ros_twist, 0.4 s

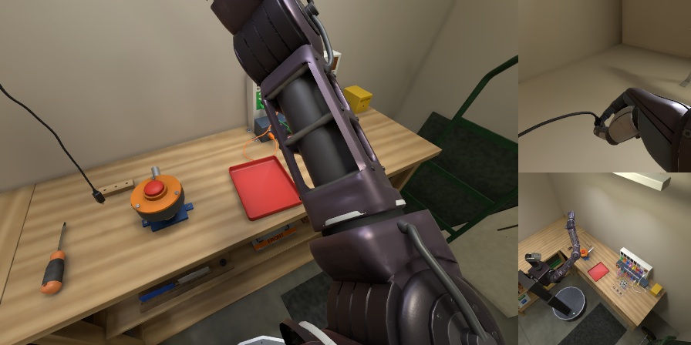R 634 0 630, 78 34 -53, 30 55 78, 2, tips 13 29 104, 13 49 105, 6 38 53, -8 35 47, -18 35 43. Base. Head -37 46. Camera 116 -50 546, 55 -42 -72, -60 -80 0

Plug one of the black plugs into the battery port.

twist: {linear: {x: -0.093, y: -0.069, z: 0.051}, angular: {x: 0.11, y: -0.06, z: 0.08}}
gripper: {position: 0.001}
thumb: {thumb_x: 0.000, thumb_y: 0.000, thumb_z: 0.000}
index: {index_x: 0.000, index_y: 0.000, index_z: 0.000}
middle: {middle_x: 0.000, middle_y: 0.000, middle_z: 0.000}
ring: {ring_x: 0.000, ring_y: 0.000, ring_z: 0.000}
little: {little_x: 0.000, little_y: 0.000, little_z: 0.000}
cmd_vel: {linear: {x: 0.000, y: 0.000}, angular: {z: 0.000}}
head: {pan: 0.00, tilt: 0.00}
